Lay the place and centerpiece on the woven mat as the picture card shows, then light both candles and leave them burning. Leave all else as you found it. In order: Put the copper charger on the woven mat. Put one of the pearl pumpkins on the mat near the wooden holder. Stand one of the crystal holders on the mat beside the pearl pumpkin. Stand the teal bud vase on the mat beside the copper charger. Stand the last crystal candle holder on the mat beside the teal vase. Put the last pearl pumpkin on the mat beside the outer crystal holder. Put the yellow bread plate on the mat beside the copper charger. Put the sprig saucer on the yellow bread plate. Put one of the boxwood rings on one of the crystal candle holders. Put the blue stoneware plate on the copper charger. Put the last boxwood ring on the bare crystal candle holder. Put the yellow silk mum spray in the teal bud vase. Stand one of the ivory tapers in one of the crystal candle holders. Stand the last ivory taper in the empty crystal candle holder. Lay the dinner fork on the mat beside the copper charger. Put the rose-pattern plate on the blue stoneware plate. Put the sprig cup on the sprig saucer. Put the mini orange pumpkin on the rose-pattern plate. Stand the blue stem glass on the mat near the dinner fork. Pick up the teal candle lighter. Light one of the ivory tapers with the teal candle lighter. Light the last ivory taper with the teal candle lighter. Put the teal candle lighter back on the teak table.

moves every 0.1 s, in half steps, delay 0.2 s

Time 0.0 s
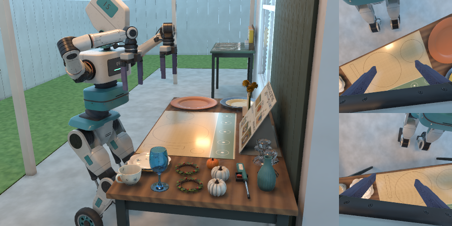C518 R454601664500600500546500589128e387546631 L499601726500600500546500589128e497545801

hold
R500494500 L500494500
R500480500e500482500 L500480500e500482500
R500464500e500464500 L500464500e500464500
R500458500e500456500 L500456500e500456500
R500462500e500460500 L500462500e500460500
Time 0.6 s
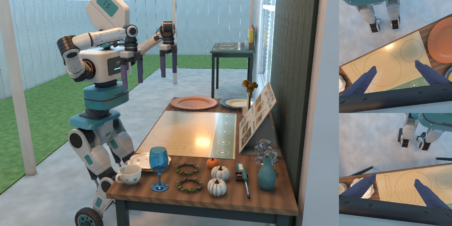C518 R454596664500600500546500589128e387542631 L499596726500600500546500589128e497541801

R500472500e500468500 L500472500e501468501
hold
hold
hold
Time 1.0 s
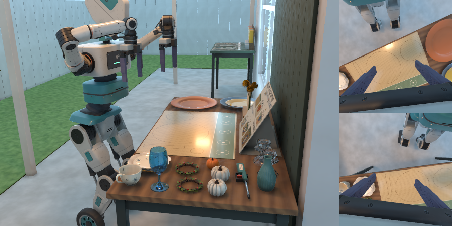C518 R454590664500600500546500589128e387535631 L499590726500600500546500589128e497534801

hold
hold
B500500499
B500500493
B500500483
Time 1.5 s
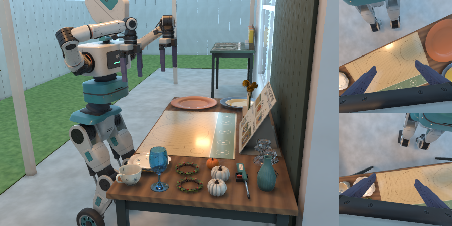C518 R453590664500600500546500589128e387536631 L499590726500600500546500589128e497535801

B500500472
R499500499 B500500461
L500500497 B500500451
R499500499 B500500442
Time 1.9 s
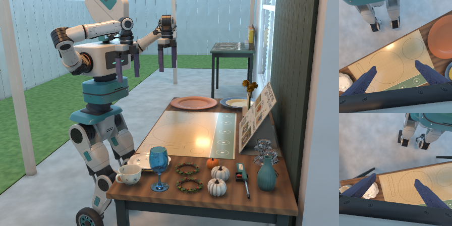C518 R446590659500600500553500585128e377536632 L496590718500600500553500585128e501535792

L499500499 B500500435
B500500429
B500500425
R497500500 B500500423
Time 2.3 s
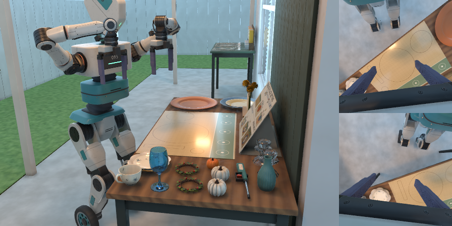C518 R429590652500600500566500575128e360536635 L488590701500600500566500575128e504535777

B500500423
B500500424
B500500427
B500500431
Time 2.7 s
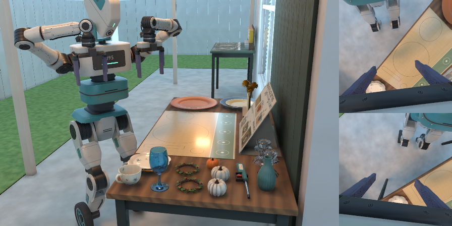C518 R400590646500600500584500555128e326536650 L471590678500600500583500555128e506535743

B500500437
B500500445
R503500500 B500500454
B500500464
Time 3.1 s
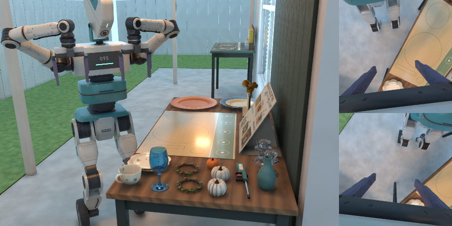C518 R379590646501600500593500538128e307536665 L454590664500600500593500538128e501535722

B500500475
B500500486
R503500500 L504500501 B503500496
B511500501
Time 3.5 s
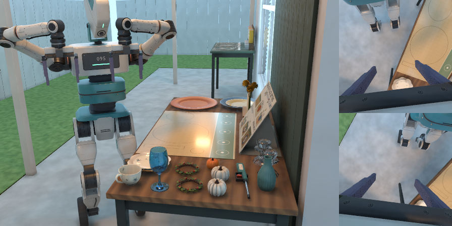C518 R370590648500600500595500530128e300536672 L446590660500600500595500530128e498535713

L501500499 B525500501
B538500500
B549500499
B556500499
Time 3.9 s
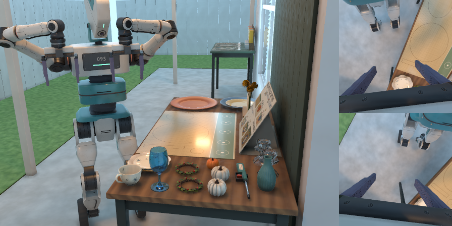C518 R373590641500600499595500530128e302536667 L449590653500600500595500530128e500535708

B561500500
B562500500
B559500500
B552500500
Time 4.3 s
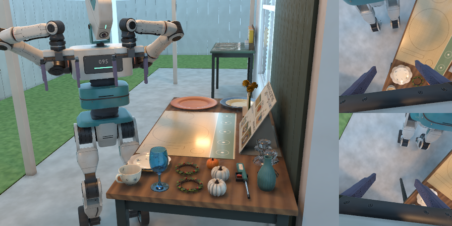C518 R381590614500600500595500530128e311536638 L457590626500600500595500530128e509535679

B543500500
B532500499
B519500500
hold
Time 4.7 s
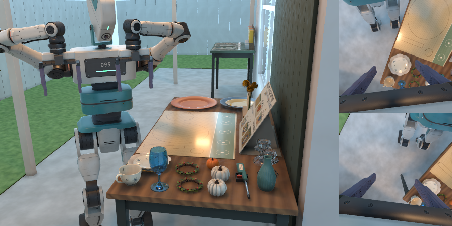C518 R387591594500600500595500530128e317536619 L463591606500600500595500530128e515535660

B500500504
B499500511
B500500518
B500500525
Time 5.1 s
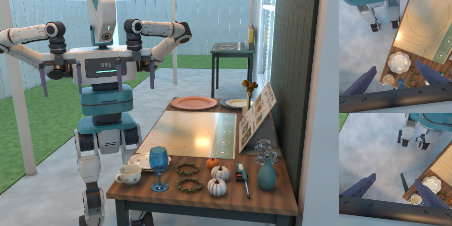C518 R388590593500600500595500531128e318536617 L464590606500600500595500531128e516535659

L501500501 B500500531
R501498501 B500500538
B501500544
B501500550
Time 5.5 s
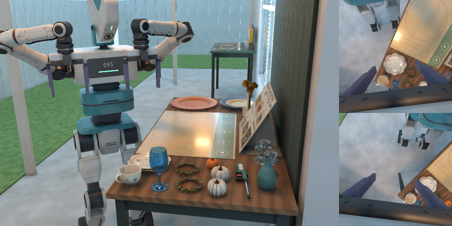C518 R399590592500600500592500540128e327536608 L473590612500600500592500540128e519535670

L503500500 B500500555
L501500501 B500500560
R501500501 B500500564
B500500568
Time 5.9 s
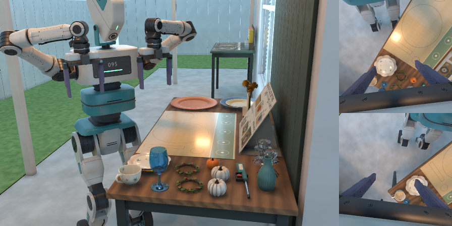C518 R417590591500600500584500555128e344536595 L488590624500600500584500555128e523535689

B500500572
B500500576
B500500579
B500500580
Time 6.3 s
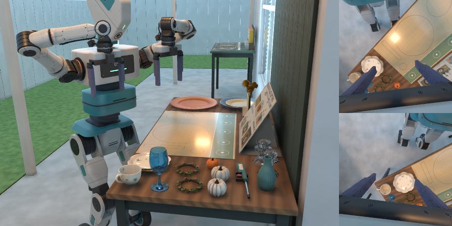C518 R442590596500600500570500572128e368536583 L503590642500600500570500572128e523535714

B500500582
B500500583
B500500584
B500500583
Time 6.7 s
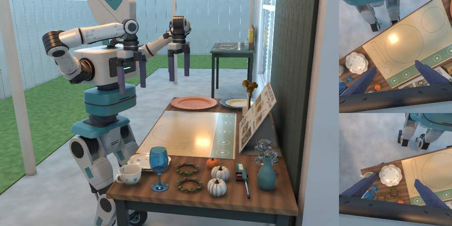C518 R467590607500600500550500587128e399536577 L515590667500600500550500587128e516535742

B500500582
B500500581
B500500580
B500500578
